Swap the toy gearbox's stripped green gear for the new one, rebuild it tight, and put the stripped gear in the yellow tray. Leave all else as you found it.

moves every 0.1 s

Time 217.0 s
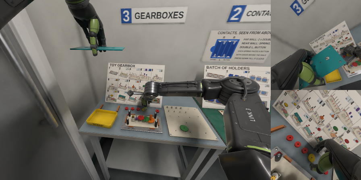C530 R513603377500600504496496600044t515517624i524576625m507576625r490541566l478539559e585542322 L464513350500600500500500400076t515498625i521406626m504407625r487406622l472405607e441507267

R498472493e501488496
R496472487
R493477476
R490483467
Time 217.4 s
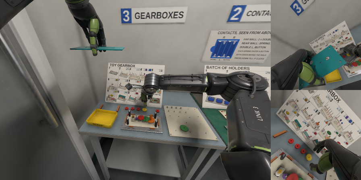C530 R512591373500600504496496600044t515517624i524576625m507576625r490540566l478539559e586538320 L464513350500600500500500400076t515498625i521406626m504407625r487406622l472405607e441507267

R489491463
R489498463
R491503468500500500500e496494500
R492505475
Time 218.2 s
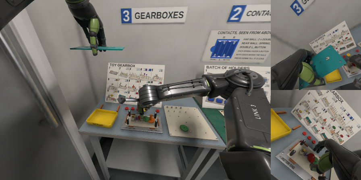C530 R506595352500600504496496600044t515517624i524576625m507576625r490540566l478539559e583537321 L464512350500600500500500400076t515498625i521406626m504407625r487406622l472405607e441507268

R499514498
R500510498
hold
hold
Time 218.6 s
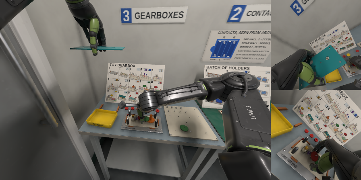C530 R506601351500600504495496600044t515517624i524576625m507576625r490540566l478539559e583539322 L464512350500600500500500400076t515498625i521406626m504407625r487406622l472405607e441507268

hold
Rt500510500i500490500m500490500
Rt501505500i500498500m500498500
Rt500503500i500497500m500497500 Li500509501l501501500
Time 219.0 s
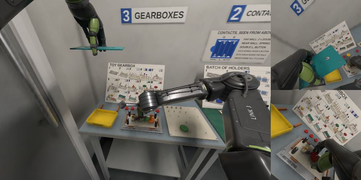C530 R506601352500600504495496600033t515523624i524571626m507571625r490540566l478539559e583539322 L464512350500600500500500400076t515498625i521406626m504407625r487406622l472405607e441507268

Rt500503500
Ri500499500m499500500
Rt500504500
Rt500502500i499498500m500498500
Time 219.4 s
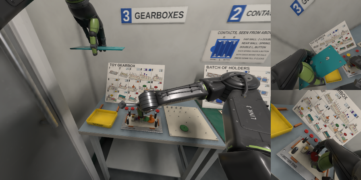C530 R506601351500600504495496600032t515525624i524572625m506572625r490540566l478539559e583539322 L464512350500600500500500400076t515498625i521406626m504407625r487407622l472405607e441507268

Rt501506498i499495499m500495499r500500498l501501498
Rt501511497i499492498m500493498r500500497
Rt501512497l501501497
Rt501513497i499493499m500494498r500500497
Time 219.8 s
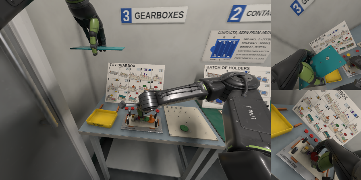C530 R506601351500600504495496600028t515527624i524570625m506570625r490541563l479540557e583539322 L464512350500600500500500400076t515498625i521406626m504407625r487407622l472405607e441507268

Rr500500497l500500498
Rl500500498
Rr500500497l500500498 Lt501486501r501502500l499501501
R500497499
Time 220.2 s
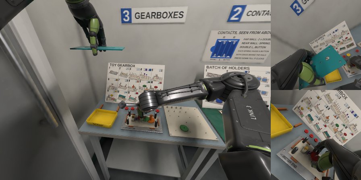C530 R506601351500600504495496600028t515527624i524570626m506570625r490540560l479540555e583539322 L464512350500600500500500400076t515498625i521406626m504407625r488406622l472405607e441507268

R500493499r500501497l500501498
R499489499 Ll499500500
R499488499
R500491499t500512497r500501498l500501498 Lr500503500l500501500
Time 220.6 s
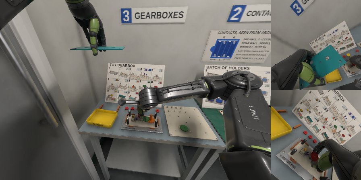C530 R506597352500600504495496600028t515527624i524570626m506570625r490541558l478541553e583538322 L464512350500600500500500400077t515498625i521406626m504407625r488406622l472406607e441507268

R500495499
hold
Lt499486500l500497499
hold
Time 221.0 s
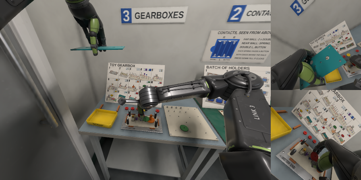C530 R506597352500600504495496600028t515527624i524570626m506570625r490542556l478542551e583537321 L464512350500600500500500400077t516498625i521406626m504407625r488407622l472407608e441507268

R499495499
R499488499e500493498
R500483499e501490496
R501482500
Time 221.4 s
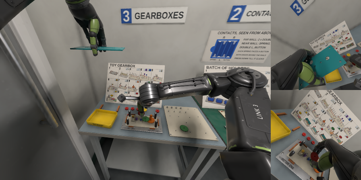C530 R506592352500600504495496600028t515527624i524570626m506570625r490542556l478542551e584535320 L464513350500600500500500400076t515497625i521406626m504407625r488406622l472404607e441507268

R503485503
R507488509
R511492514
R515494519
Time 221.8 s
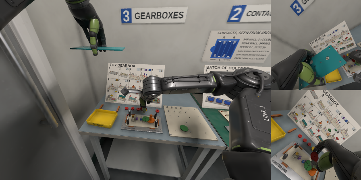C530 R510588357500600504495496600028t515527624i524570626m506570625r490542556l478542551e587535319 L464513350500600500500500400076t515497625i521406626m504407625r488406622l472404607e441507268

R520496525
R524499530
R524504530
R521510526
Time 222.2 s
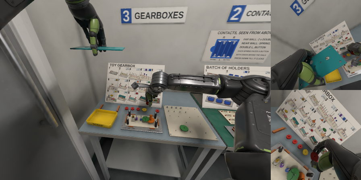C530 R519588368500600504495496600028t515527624i524570626m506570625r490542556l478542551e593540316 L464513350500600500500500400076t515497625i521406626m504407625r488406622l472404607e441507268

R516516520500500500500e507507497
R511521513
R506523507
R502524501
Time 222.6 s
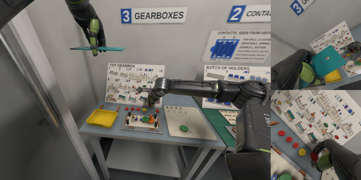C530 R524597375500600504495496600028t514527624i524570626m506570625r490542556l478542551e595543315 L464513350500600500500500400076t515497625i521406626m504407625r488406622l472404607e440507268

R500522499
R499519498
R500514498
R499509499
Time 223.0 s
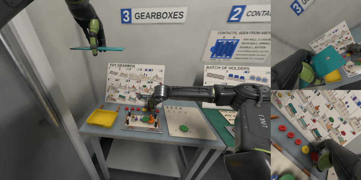C530 R524606375500600504495496600028t514527624i524570626m506570625r490542556l478542551e595546316 L464513350500600500500500400076t515497625i521406626m504407625r488406622l472404607e440507268

R499505499
hold
R500499498
hold
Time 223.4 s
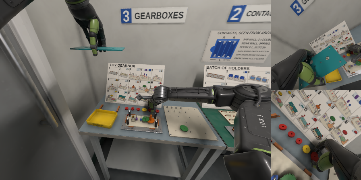C530 R524608375500600504495496600028t514527624i524570626m506570625r490542556l478542551e594547316 L464513350500600500500500400076t515497625i521406626m504407625r488406622l472404607e440507268

hold
Rt501506499i500496499m500497499
Rt501500500i500499500m500499500
Rt500498500i500502500m500502500
Rt500496500i500505500m500505500
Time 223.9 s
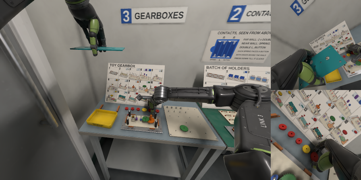C530 R524608375500600504495496600031t515525624i524571626m506571625r490542556l478542551e595547316 L464513350500600500500500400076t515497625i521406626m504407625r488406622l472404607e440507268

Rt500491500i500509500m500509500r500499502l500499501
Rt500491500i500507500m500507500r500497503l501497503
Rt500494500m500503500r500499506l500499504
Rr500500504l500499503
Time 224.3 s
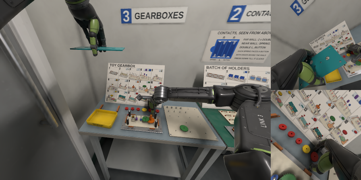C530 R524608375500600504495496600048t515516624i524579626m506579625r490540560l478540554e595547316 L464513350500600500500500400076t515497625i521406626m504407625r488406622l472404607e440507268

Rr500499503l500501504
Ri500499500r500500502
R500494499r500500502
R500485499r500500502l500500501
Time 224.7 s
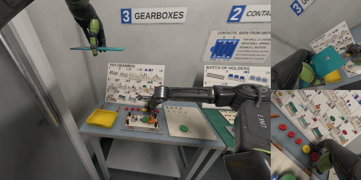C530 R524607375500600504495496600048t515515624i524578626m506578625r490540563l478541557e595547316 L464513350500600500500500400076t515497625i521406626m504407625r488406622l472404607e440507268

R499478499r500500502
R499476499l500499501e501491497
R498475496500499500500r500501502l501499502e500490497
R496472492500497500500
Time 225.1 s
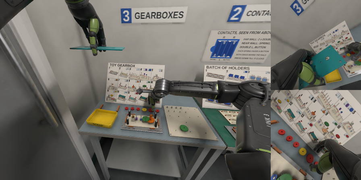C530 R524599375500600504495496600048t515515624i524578626m506578625r490540565l478540558e595543315 L464513350500600500500500400076t515497625i521406626m504407625r488406622l472404607e441507268

R492474484500496500500
R488480474500495500500
R484486467500495500500
R482493463500495499500
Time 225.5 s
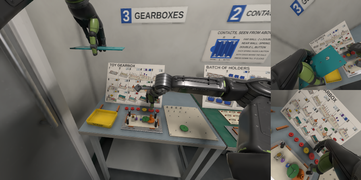C530 R519589365499600504488495599048t515515624i524578626m506578625r490540566l479539560e596541314 L464512350500600500500500400076t515497625i521406626m504407625r488406622l472404607e441507268

R483500464500495499500
R486505469500496500500e497496501
R490511478499497500500
R494517487499498500500
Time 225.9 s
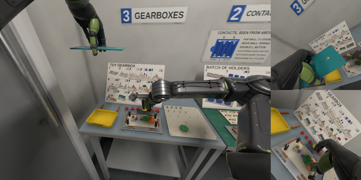C530 R513591352499600504482496598048t515515624i524578626m506578625r490540566l479539560e594539315 L464512350500600500500500400076t515497625i521406626m504407625r488406622l472404607e441507268

R498522494
R499522498
R499518499
R499512498
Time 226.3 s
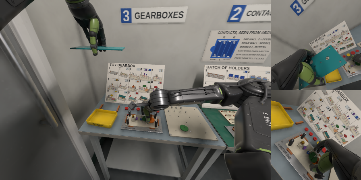C530 R512601351500600504481496598048t515515624i524578626m506578625r490540566l479539560e593543316 L464512350500600500500500400076t515497625i521406626m504407625r488406622l472404607e441507268

R500506498
R500502499
hold
hold
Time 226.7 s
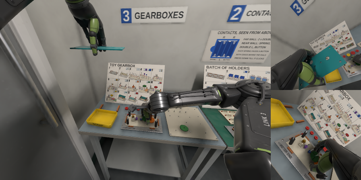C530 R513603351499600504481496598048t515515624i524578626m506578625r490540566l479539560e593543317 L464512350500600500500500400076t515497625i521406626m504407625r488406622l472404607e441507268

hold
Rt500510500i500494500m500489500
hold
R499498499t500504500i500494500m500495500 Lt499487501i501509501r499502500l500501500
Ri500494500m500502500
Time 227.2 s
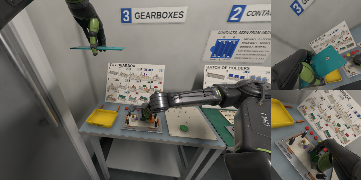C530 R513603351499600504481496598035t515522624i524573626m506572626r490540566l479539560e593543317 L464512350500600500500500400076t515497625i521406626m504407625r488406622l472405607e441507268

Rt501504499i500498499m500497499r500500499l500500499 Lr499503500l500499500
Rt501510498i499496499m500493498r500500497l500500497 Ll500501501
Rt501507499i499497499m500494499
R500498499t500507499i499496499r500500497l501500497 Lt501486500l500499500
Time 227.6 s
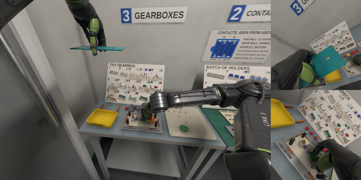C530 R512603351499600504481496598033t515523624i524571625m506572625r490540564l479539558e593543317 L464512350500600500500500400076t514498625i522406626m504407625r487406621l472404607e441507268

Rt500508498i499495499m500495498r500500497l501501498 Ll500501500
Rl501501498
Ri500496499r499500497l500500498 Lr500503500l500498499
Rt500508499m500495499l500500498 Lt500487501l500501501
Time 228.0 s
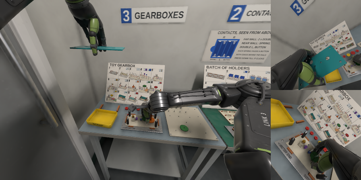C530 R512602351499600504481496598033t515523624i524571625m506571625r490540561l479540555e593543317 L464512350500600500500500400076t515497625i522406626m504407625r487407621l472404606e441507268

R500497498r500500497l500500498
R500494498 Ll500498499
R500491499r500501498l500501498 Li499509501r501504500l500499500
R499489499
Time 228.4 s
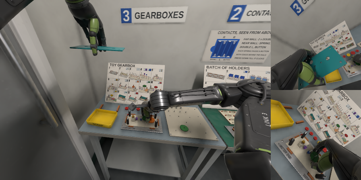C530 R513601351499600504481496598033t515524624i524571625m506572625r490540558l479540553e594543316 L464512350500600500500500400076t515497625i522406626m504407625r487407621l472403606e441507268

R499489499 Lr500503501l500499500
R500489499r500501499l500501499e500494498 Lr500502501l500502501
R500491499
Ll499500500
